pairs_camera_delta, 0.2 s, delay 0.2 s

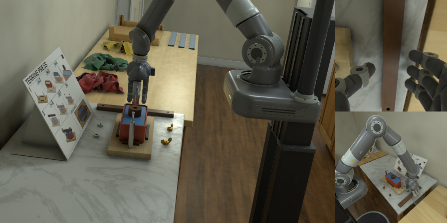R -130 -42 2091, -10 92 38, 2 -38 93, 57, tips 0 -41 176, 30 39 178, 0 39 178, -30 39 178. Base. Camera 1654, 11 -92 -38

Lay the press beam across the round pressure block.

position x=+0 y=+4 z=+2 rotation rx=+0.1 ry=+0.0 rz=+0.2 grip=-8 thumb thumb_x=+0 thumb_y=+5 thumb_z=+0 index index_x=+0 index_y=-5 index_z=+0 middle middle_x=+0 middle_y=-4 middle_z=+0 ring ring_x=+0 ring_y=-4 ring_z=+0
